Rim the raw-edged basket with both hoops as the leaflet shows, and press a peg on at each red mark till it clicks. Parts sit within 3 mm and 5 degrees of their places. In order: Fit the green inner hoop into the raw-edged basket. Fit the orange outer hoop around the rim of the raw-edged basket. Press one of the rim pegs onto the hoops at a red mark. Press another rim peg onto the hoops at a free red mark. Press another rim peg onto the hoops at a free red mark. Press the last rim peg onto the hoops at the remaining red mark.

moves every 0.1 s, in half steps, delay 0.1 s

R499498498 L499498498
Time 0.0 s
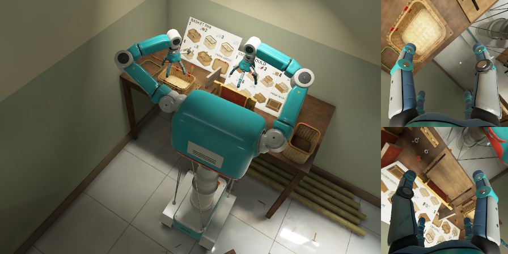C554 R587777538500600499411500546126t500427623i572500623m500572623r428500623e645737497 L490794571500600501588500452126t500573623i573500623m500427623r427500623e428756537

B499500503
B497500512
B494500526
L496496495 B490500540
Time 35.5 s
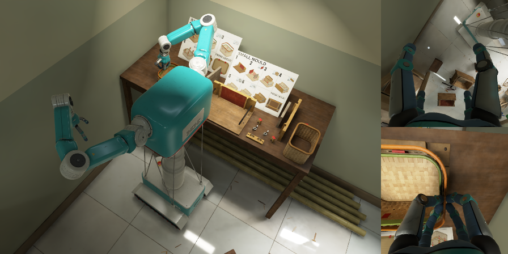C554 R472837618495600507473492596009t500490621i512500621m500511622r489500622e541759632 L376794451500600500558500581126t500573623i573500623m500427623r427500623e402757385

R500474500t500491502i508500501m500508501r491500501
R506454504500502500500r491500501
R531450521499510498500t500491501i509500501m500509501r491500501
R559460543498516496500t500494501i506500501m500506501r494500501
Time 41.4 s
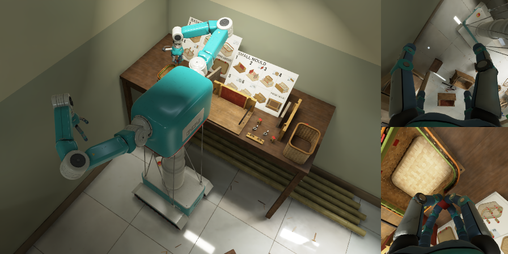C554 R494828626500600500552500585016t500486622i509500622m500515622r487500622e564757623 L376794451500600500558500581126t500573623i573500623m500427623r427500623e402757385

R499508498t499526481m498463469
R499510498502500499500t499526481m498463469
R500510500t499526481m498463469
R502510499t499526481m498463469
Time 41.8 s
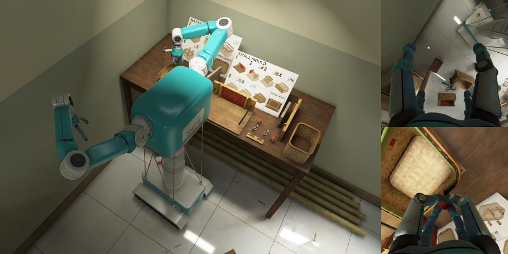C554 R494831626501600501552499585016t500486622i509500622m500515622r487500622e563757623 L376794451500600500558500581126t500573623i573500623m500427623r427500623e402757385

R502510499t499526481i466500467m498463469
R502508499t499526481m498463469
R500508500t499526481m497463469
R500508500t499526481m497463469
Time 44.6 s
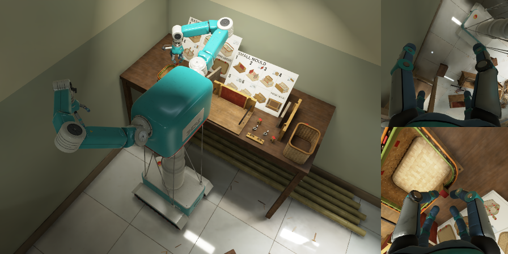C554 R494825626500600502552498585035t500476623i523500623m500524623r476500623e565757622 L372794472499600500572500569126t500573623i573500623m500427623r427500623e398738405

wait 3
L502496499
L501494497
hold
hold
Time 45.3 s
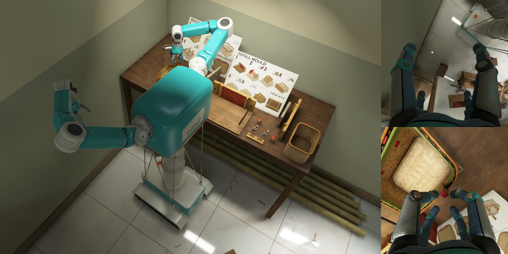C554 R494825626501600502552498585035t500476623i523500623m500524623r476500623e565757622 L372793472499600500572500569126t500573623i573500623m500427623r427500623e398738404

hold
B500500498
B499500493
B498500484
B497500474
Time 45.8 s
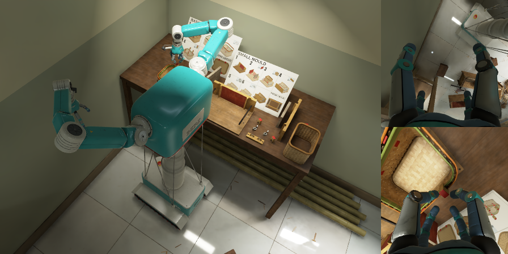C554 R495825626501600501553498585035t500476623i523500623m500524623r476500623e567757621 L371794473500600500573500568126t500573623i573500623m500427623r427500623e397738406

R505496497498502501500 L504496500 B496499466
B496498459
R501500502500500500500 B495497453
B494497444
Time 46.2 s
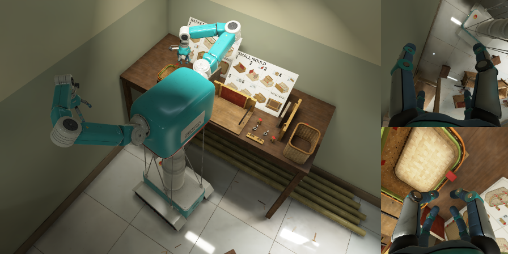C554 R507825624500600501560499580035t500476623i523500623m500524623r476500623e577757614 L371793482499600501578500562126t500573623i573500623m500427623r427500623e391738412

L500498500 B493496438
R502496499 B493494431
B492493423
R502498499 B491492416
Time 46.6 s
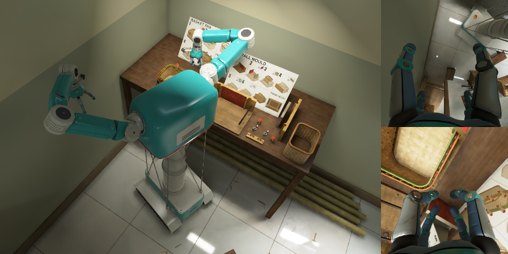C554 R528825618501600501572499569035t500476623i523500623m500524623r476500623e596757596 L372793499500600501587500549126t500573623i573500623m500427623r427500623e380738427

B491490411
B491489406
R501498501 L500498503 B492487401
L502498501500502500500 B493486396
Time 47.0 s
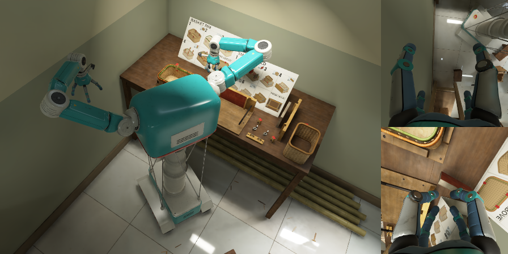C554 R555825604501600501585499553035t500476623i523500623m500524623r476500623e617757569 L377793521500600501595500530126t500573623i573500623m500427623r427500623e371738448

B493484397
B493483401
B493481402
B493479406
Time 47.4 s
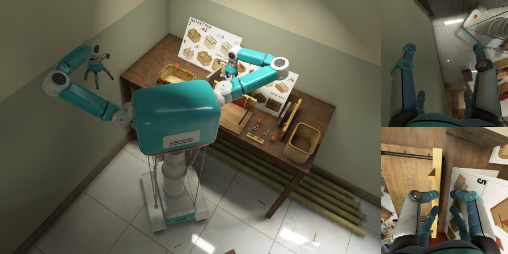C554 R582825582501600501595499530035t500476623i523500623m500524623r476500623e633757533 L389793546500600501600500505126t500573623i573500623m500427623r427500623e365737478

B493478410
B493476413
R500498500 B494474421
B494472427
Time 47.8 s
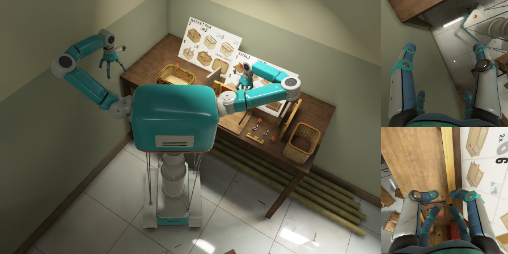C554 R601825558501600500600499508035t500476623i523500623m500524623r476500623e639757499 L405793567500600501598500482126t500573623i573500623m500427623r427500623e366737506

L500498500 B494471436
B494470445
L498498498 B494468452
R500498502 B494467459
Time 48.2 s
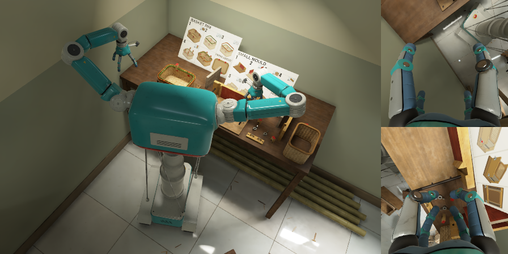C554 R611825539501600500600499491035t500476623i523500623m500524623r476500623e639757473 L420793581500600501594500465126t500573623i573500623m500427623r427500623e370738527

L500498500500498500500 B495466468
B496465477
R500498502 L500498500 B496464489
L498498498 B501464495
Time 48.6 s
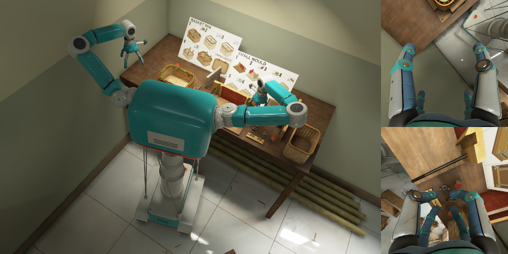C554 R616825527501600500598499481035t500476623i523500623m500524623r476500623e637757460 L429793587500600501590500457126t500573623i573500623m500427623r427500623e375738539

B513463484
B529463480
B541464474
L501500508 B550466465
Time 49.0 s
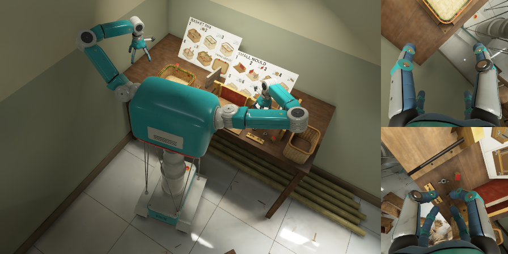C554 R622825523501600500596499472035t500476623i523500623m500524623r476500623e638757454 L441793599500600501586500449126t500573623i573500623m500427623r427500623e383738556

B553465460
B550465462
L504498499 B542464470
B530463486
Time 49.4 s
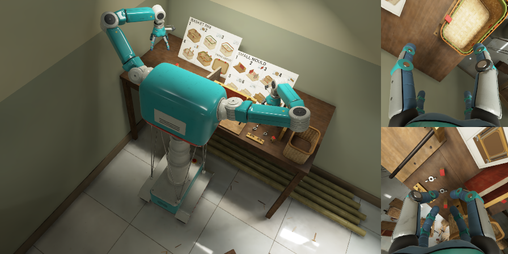C554 R637825524501600499589499455035t500476623i523500623m500524623r476500623e638757453 L474794633500600500575500434126t500573623i573500623m500427623r427500623e411738605

L495496493 B515462505
hold
L492494490
hold
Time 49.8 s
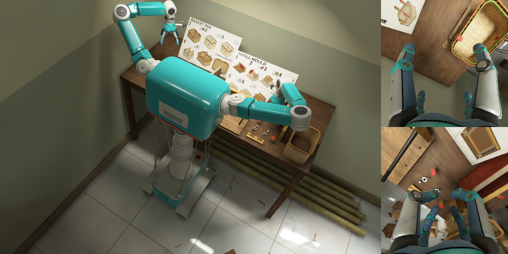C554 R641825529501600500589499454035t500476623i523500623m500524623r476500623e641757457 L478794639500600500574500433126t500573623i573500623m500427623r427500623e412738608

hold
hold
hold
hold
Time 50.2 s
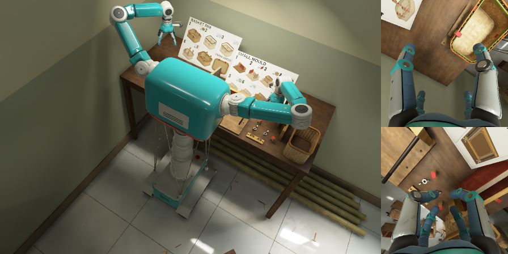C554 R640825528501600499589499454035t500476623i523500623m500524623r476500623e641757457 L477794639500600500574500433126t500573623i573500623m500427623r427500623e412738607

hold
hold
R521500499500496500500 B500500500
R544502499503494501500
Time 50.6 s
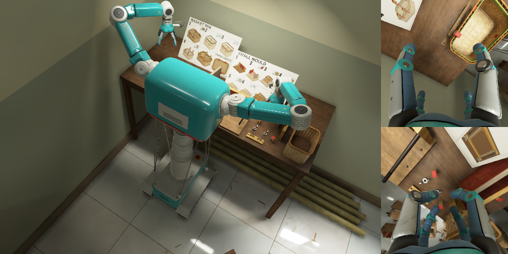C554 R640825528501600500589499454035t500476623i523500623m500524623r476500623e641757457 L477793638500600500574500433126t500573623i573500623m500427623r427500623e412738607

R571506497503492503500
R591508498503486503500
R606510499503484503500
R614510498503484503500
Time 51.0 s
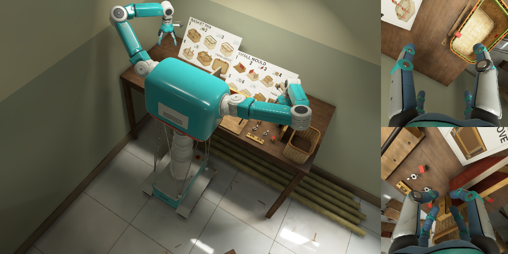C554 R654827528499600502592501460035t500476623i523500623m500524623r476500623e641757457 L477793638500600500574500433126t500573623i573500623m500427623r427500623e412738607

R618510497503482503500
R616512498503482503500
R616514498503484503500
R614520496503484503500
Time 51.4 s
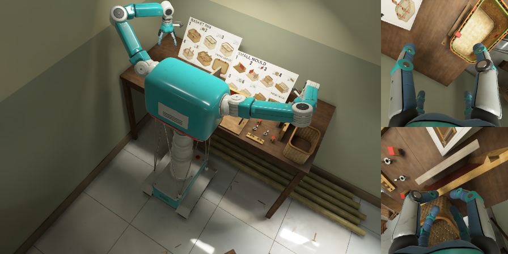C554 R682830528495600504596506474035t500476623i523500623m500524623r476500623e647761468 L477793638500600500574500433126t500573623i573500623m500427623r427500623e412738607

R597538496503484503500
R573554496503484501500e522534565
R544556497502488499500
R519544499502492499500
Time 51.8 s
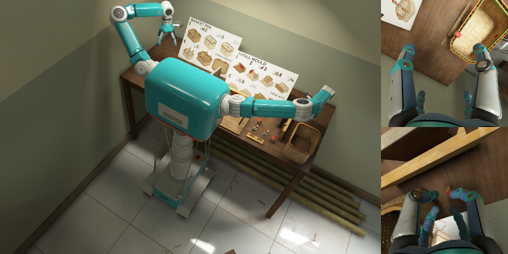C554 R699838527491599505598510484035t500476623i523500623m500524623r476500623e651767478 L477793638500600500574500433126t500573623i573500623m500427623r427500623e412738607

R506526498
hold
hold
hold
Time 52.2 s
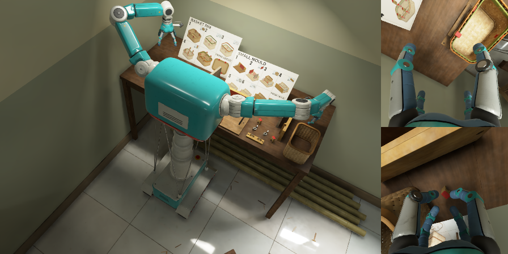C554 R702845527491599506599510487035t500476623i523500623m500524623r476500623e652770481 L477793638500600500574500433126t500573623i573500623m500427623r427500623e412738607

hold
hold
R502512499500498500500
R506528498
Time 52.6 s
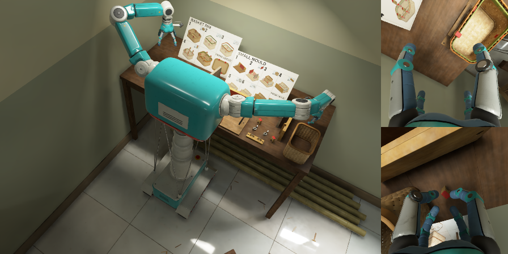C554 R702845527491599506599509487035t500476623i523500623m500524623r476500623e652771482 L477793638500600500574500433126t500573623i573500623m500427623r427500623e412738607

R506542498
R503544497500498500500
R501538497
R499526498t500503500i496500500m500496500r504500500
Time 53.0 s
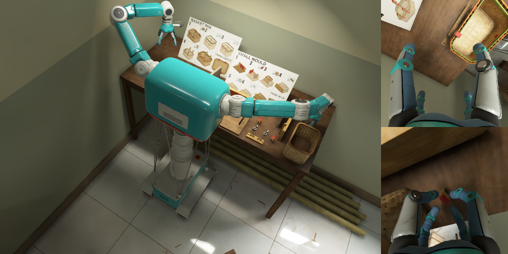C554 R703853527491599506599510489035t500476623i523500623m500524623r476500623e652775484 L477793638500600500574500433126t500573623i573500623m500427623r427500623e412738607

R500514500t500504500
R500504500t500504500i495500500m500496500r504500500
Rt500504500i495500500m500495500r505500500
Rt500504500i495500500r505500500
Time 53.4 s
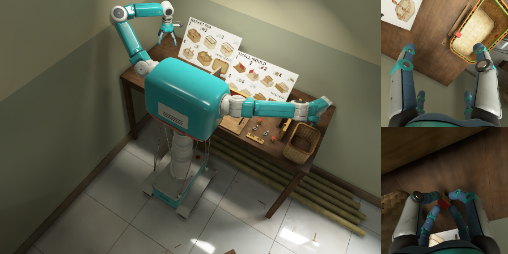C554 R703857527491599506599510489028t500480623i520500623m500521623r479500623e653777485 L477793638500600500574500433126t500573623i573500623m500427623r427500623e412738607

Rt500504500i495500500m500495500r505500500
Rt500504500i495500500m500495500r505500500
Rt500499500i495500500m500499500r505500500
Rt500499500i495500500r501500500
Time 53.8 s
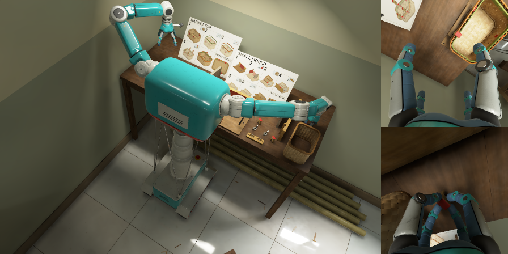C554 R703857527491599506599510489020t500484623i514500623m500517624r484500623e653777485 L477793638500600500574500433126t500573623i573500623m500427623r427500623e412738607

Ri494500500
Rt500509496i488500493m500487494r513500493
Rt500523486i470500475m500467477r533500476
Rt500529479i463500463m500461466r540500464
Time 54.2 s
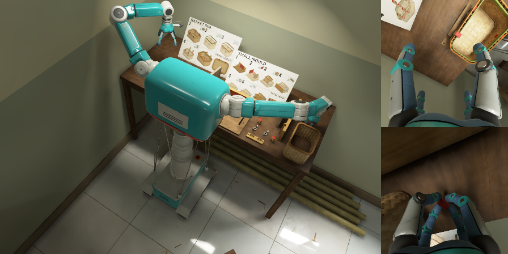C554 R703857527491599506599510489020t500484623i511500624m500516623r485500624e653777485 L477793638500600500574500433126t500573623i573500623m500427623r427500623e412738607

Ri464500465m500462467r539500465
Rt500527481i465500467
R499494498r538500466 L499494498
R499482498 L500480500
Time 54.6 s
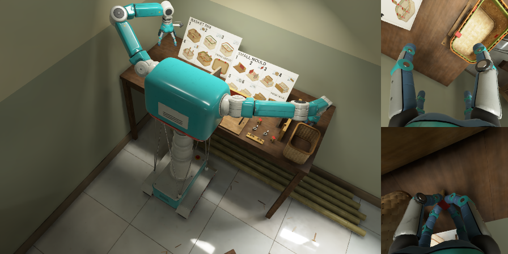C554 R703857527491599506599510489016t500486622i509500622m500515622r487500623e653777485 L477793638500600500574500433126t500573623i573500623m500427623r427500623e412738607

R500462500 L498466501
R498440501500498500500 L498472501
R492420503500494500500
R484406508500492500500 L499498498
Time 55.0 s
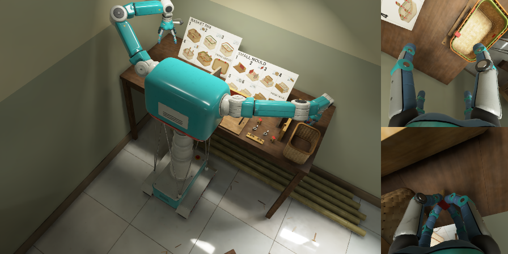C554 R703850527491599505599510490016t500486622i509500622m500515622r487500623e652774483 L477789639500600500574500433126t500573623i573500623m500427623r427500623e412737607

R476396515500492500500
R462398525500492500500e489456481
R448408532500492500500e491458488
R432422542500492500500
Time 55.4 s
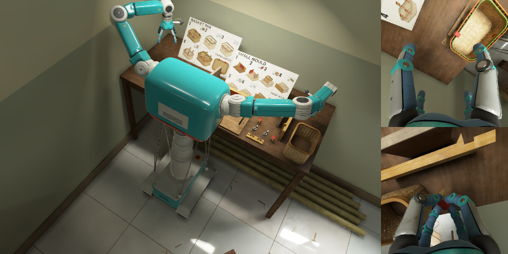C554 R696827531491599505600509496016t500486622i509500622m500515622r487500623e650762478 L477789639500600500574500433126t500573623i573500623m500427623r427500623e412737607

R424438549501492502500
R424452549501492502500
R429460545500492500500
R445468535500494500500
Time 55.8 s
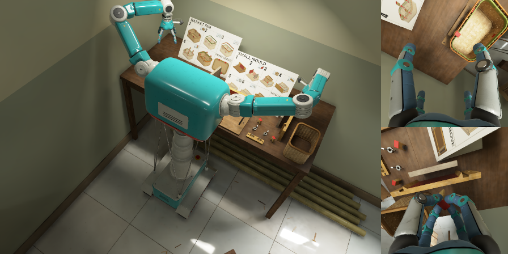C554 R683816540491599504600509502016t500486622i509500622m500515622r487500623e649759477 L477789639500600500574500433126t500573623i573500623m500427623r427500623e412737607

R462476525
R479486512
R492494503i466500468r538500465
hold
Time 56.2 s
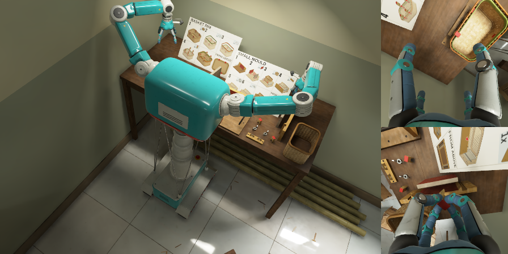C554 R674811546491599504599509504016t500486622i509500622m500515622r487500623e648757478 L477789639500600500574500433126t500573623i573500623m500427623r427500623e412737607

hold
B499500500
B493500499
B480500498
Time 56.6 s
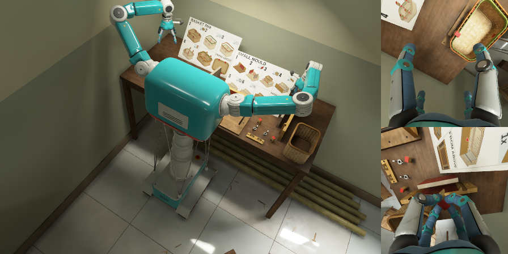C554 R674811546490599504599509504016t500486622i509500622m500515622r487500623e648757478 L477789638500600500574500433126t500573623i573500623m500427623r427500623e412737607

B466500496
R494494489 B455500494
B447501492
B441501490
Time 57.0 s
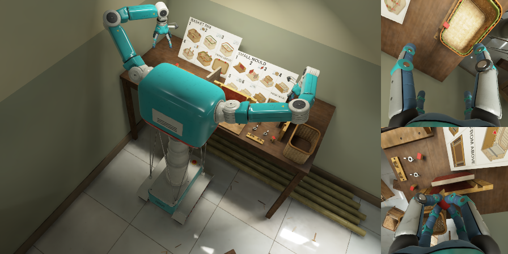C554 R664811528490599504599509504016t500486622i509500622m500515622r487500623e638757460 L468789622500600500574500433126t500573623i573500623m500427623r427500623e402737591

B440501491
Ri466501469 B443501491
B448500492
B458500493
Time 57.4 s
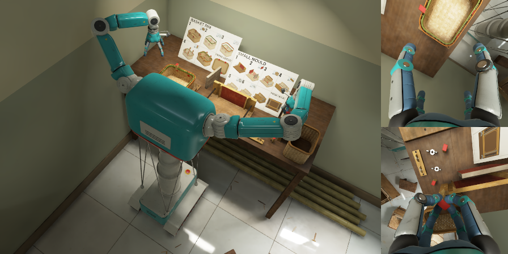C554 R653811507491599504600509502016t500486622i509500622m500515622r487500623e627757442 L458789604500600500573500431126t500573623i573500623m500427623r427500623e393737576

L501498502 B470500493
B484500495
B495500501
B500500513
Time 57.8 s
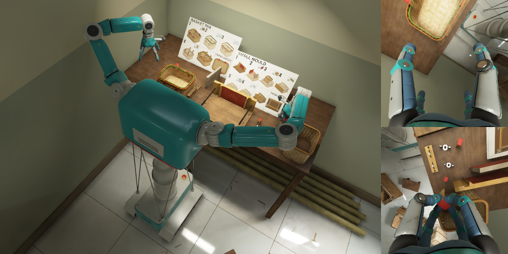C554 R647811496491599505600509501016t500486622i509500622m500515622r487500623e620757430 L453789595501600501572500431126t500573623i573500623m500427623r427500623e387737566

B500500529
R497494497500498500500 L495496493 B499501545
R496494499 B499502556
L498498501 B499504565
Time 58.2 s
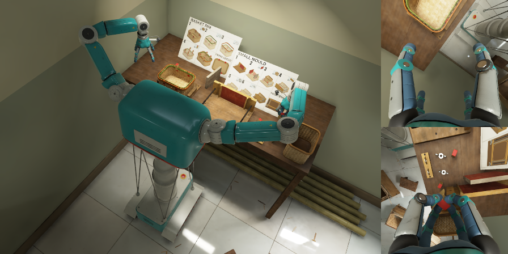C554 R644811513490599503599509512016t500486622i509500622m500515622r487500623e624757444 L441789590500600501579500439126t500573623i573500623m500427623r427500623e379737555

R500500506i466501470m500462467 B499504574
L498498499 B499506578
B499508576
B498510575
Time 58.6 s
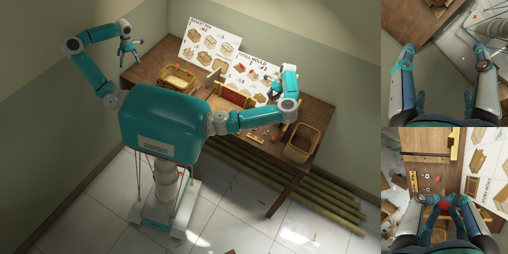C554 R635811543490599501595510531016t500486622i509500622m500515622r487500623e628757467 L421789580500600501589500455126t500573623i573500623m500427623r427500623e368737536

B498512572
B499514567
Ri466501470r539501464 B500516559
L500498502 B501518549
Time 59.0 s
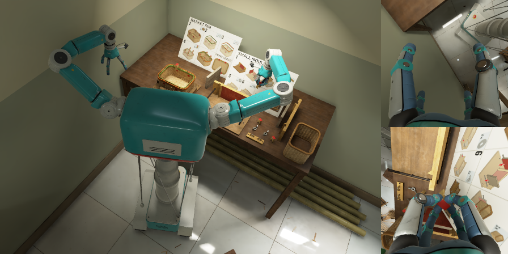C554 R619811572490599499586509550016t500486622i509500622m500515622r487500623e627757500 L401789563500600501597500474126t500573623i573500623m500427623r427500623e358737505

R500498498 B502519536
B503521520
R502498498i467501471m501462466r539501464 L502498502
R503498496
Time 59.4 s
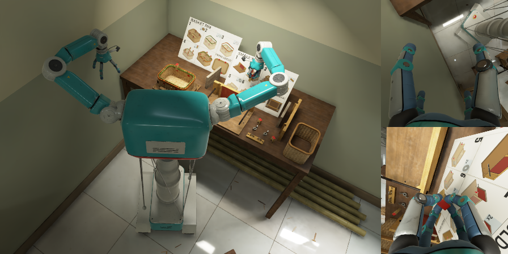C554 R611811582490599498582510556016t500486622i509500622m500515622r487500623e626757510 L396789558500600500598500482126t500573623i573500623m500427623r427500623e357737496

hold
R501496496
hold
hold
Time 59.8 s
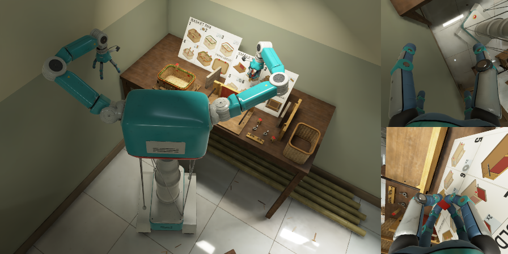C554 R612811581490599498582509556016t500486622i509500622m500515622r487500623e626757510 L396789558500600501598500482126t500573623i573500623m500427623r427500623e357737497

hold
hold
hold
hold
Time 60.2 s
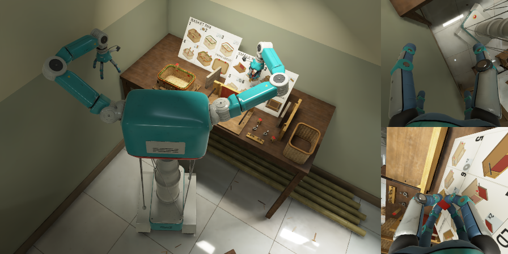C554 R612811581490599498582509556016t500486622i509500622m500515622r487500623e626757509 L396789558500600501598500481126t500573623i573500623m500427623r427500623e357737497

R480500506500498500500 B500500500
R457502512500494500500
R429502519500490500500i467501472m501462466r539501464
R413504528500490500500
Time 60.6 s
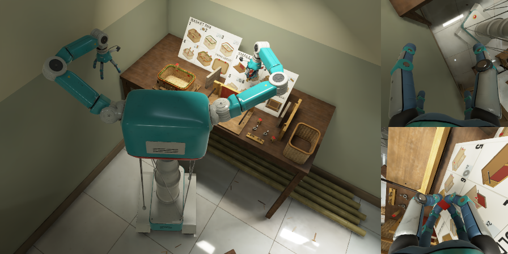C554 R604811583490599498580509559016t500486622i509500622m500515622r487500623e624758513 L396789558500600501598500481126t500573623i573500623m500427623r427500623e357737497

R400508534500488500500
R392508534500488500500
R388508533500486500500e455498567
R387508535500486500500
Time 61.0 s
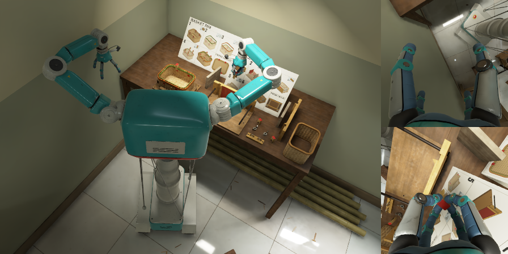C554 R584814590490599497575510565016t500486622i509500622m500515622r487500623e619758523 L396789558500600501598500481126t500573623i573500623m500427623r427500623e357737497

R387508537500486498500 L498498498
R391508536502486500500
R390508534502486500500
R390508534500488500500i467501473m501462466r539501464
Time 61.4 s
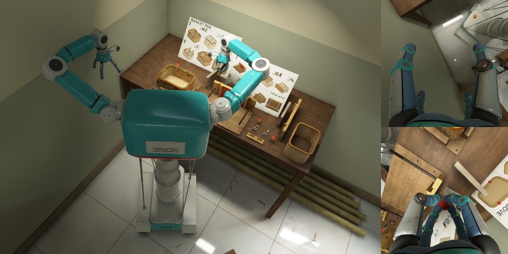C554 R558816599492600496567509574016t500486622i509500622m500515622r487500623e603760541 L396789558500600501598500481126t500573623i573500623m500427623r427500623e357737497

R389508536500488500500i467501473m501462466r539501464e413504559
R389508536500486500500i467501472m501462465r539501463
R390506534502486498500i467501472m501462466r539501464
R392510532502486498500i467501472m501462466r539501464
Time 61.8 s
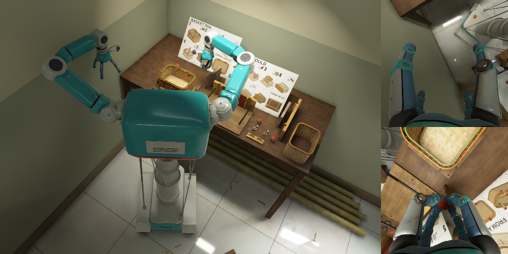C554 R533819607493600494560509580016t500486622i510500622m500515622r487500623e583762554 L396789558500600501598500481126t500573623i573500623m500427623r427500623e357737497

R401514530502488500500t500527480i467501472m501462465r539501463
R414520526500490500500i467501472m501462465r539501463
R442528517500492500500i467501472m501462465r539501463
R470534508502494500500i467501473m501462466r539501464
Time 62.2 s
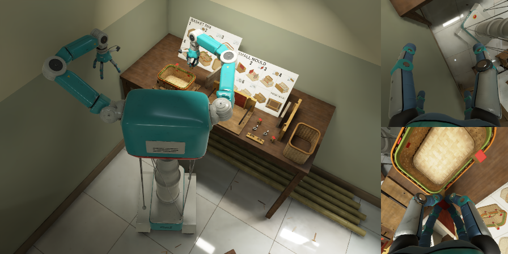C554 R515823613494600494553509584016t500486622i510500622m500515622r487500623e564767559 L396789558500600501598500481126t500573623i573500623m500427623r427500623e357737497

R491522502502496500500i467501473m501462466r539501464
Ri467501472m501462465r539501463
Ri467501472m501462465r539501463
Ri467501473m501462466r539501464
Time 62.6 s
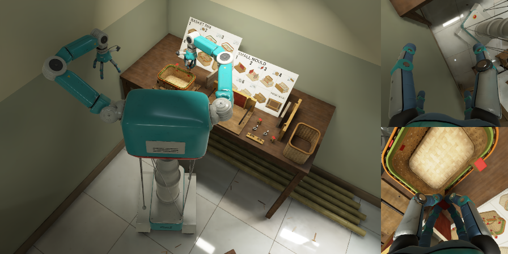C554 R514827614494600494551508585016t500486622i510500622m500515622r487500623e563769560 L396789558500600501598500481126t500573623i573500623m500427623r427500623e357737497

Ri467501473m501462466r539501464
Ri467501472m501462465r539501463
R501496496i467502472m501462465r539501463
R503496496i467502473m501462466r539501464
